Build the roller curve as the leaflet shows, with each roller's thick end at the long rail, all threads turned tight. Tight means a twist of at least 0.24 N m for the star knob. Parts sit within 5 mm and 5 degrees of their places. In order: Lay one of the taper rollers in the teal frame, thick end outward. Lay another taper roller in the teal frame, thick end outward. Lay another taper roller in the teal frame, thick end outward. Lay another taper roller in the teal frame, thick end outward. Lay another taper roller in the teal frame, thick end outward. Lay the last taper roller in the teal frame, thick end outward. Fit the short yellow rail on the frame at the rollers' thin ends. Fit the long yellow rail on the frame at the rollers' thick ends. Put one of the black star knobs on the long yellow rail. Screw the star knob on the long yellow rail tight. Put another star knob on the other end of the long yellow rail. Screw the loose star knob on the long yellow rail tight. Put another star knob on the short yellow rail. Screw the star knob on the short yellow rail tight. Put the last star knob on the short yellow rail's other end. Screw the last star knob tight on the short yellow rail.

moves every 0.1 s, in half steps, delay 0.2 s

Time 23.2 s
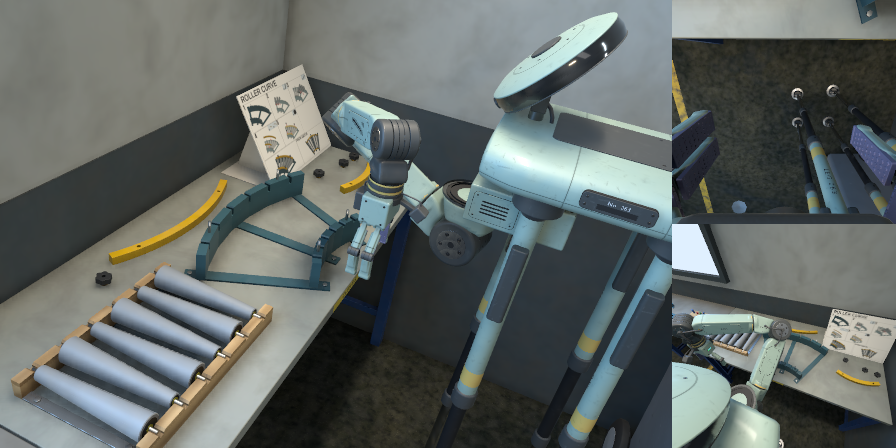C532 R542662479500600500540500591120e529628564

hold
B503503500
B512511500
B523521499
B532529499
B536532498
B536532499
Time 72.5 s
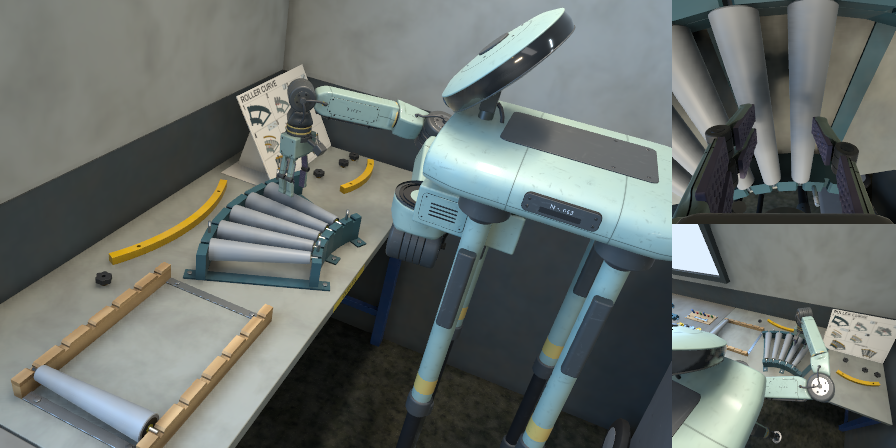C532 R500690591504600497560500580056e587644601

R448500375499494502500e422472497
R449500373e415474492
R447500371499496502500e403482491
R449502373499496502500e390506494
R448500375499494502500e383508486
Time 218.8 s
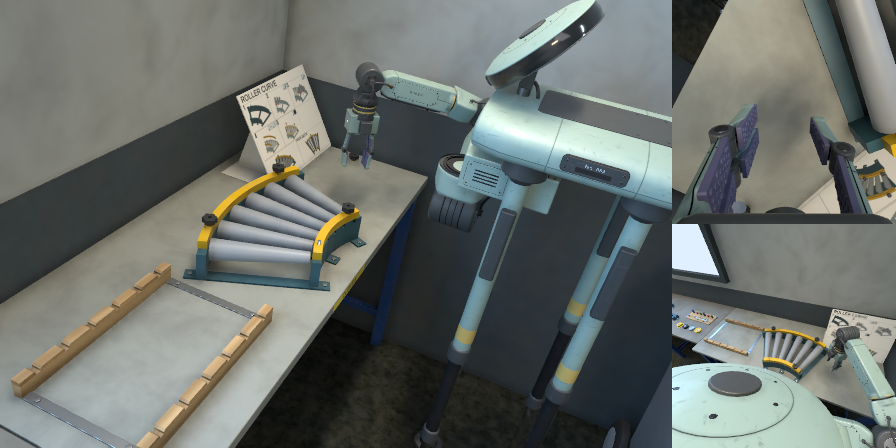C532 R544686646500600499406500465052e632645640

R512500647502450501500e476510512
R511502644502450501500
R510502646502450501500e455494512
R511502644504452499500e445488511
R512504643504452499500
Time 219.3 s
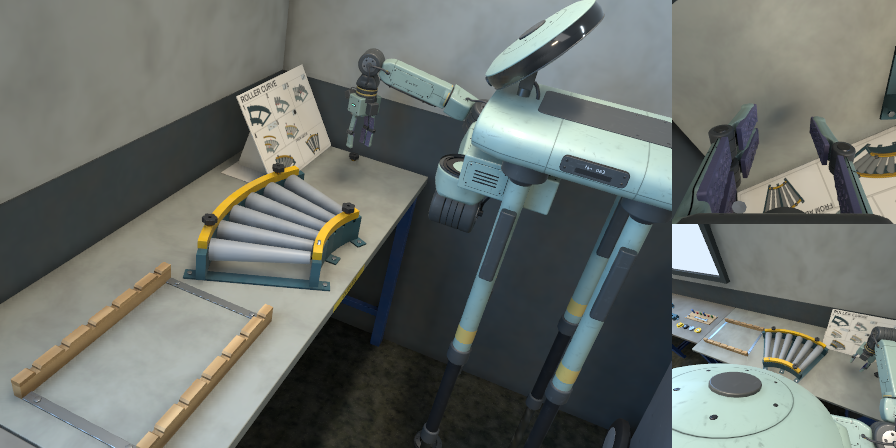C532 R547687679500600498427499432052e625647643

R511526638504454501500
R508554625504458501500
R505580587504470499500
R503594555504482499500
R501582525504492499500
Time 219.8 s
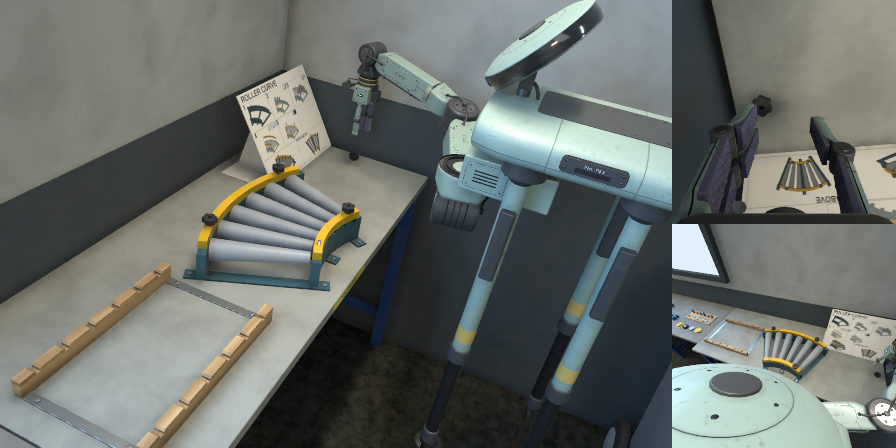C532 R550696714500600498459498409052e608652647

R499558510
R498526501
hold
R500500500
hold
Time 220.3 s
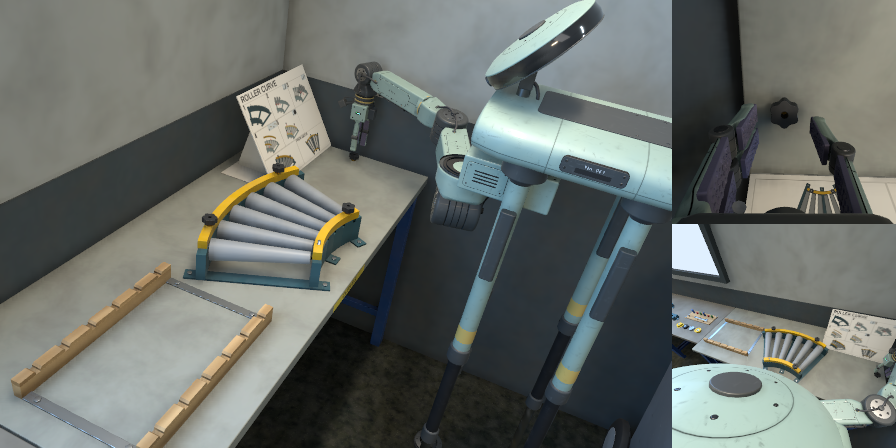C532 R550709717500600500463500407052e608658648

R500502500
R498510499
R498520499
R498536501
R499546502499498502500
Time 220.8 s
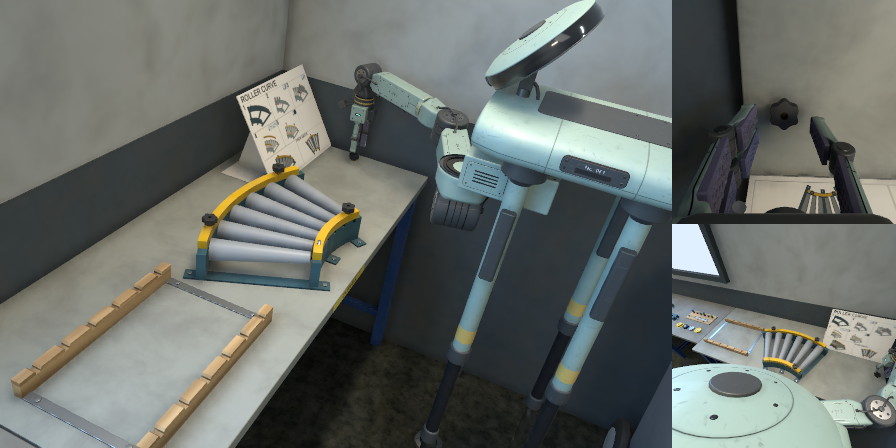C532 R550711717500600500463500407052e608659648

R500544500
R500530500
R500514500
R500506500
hold
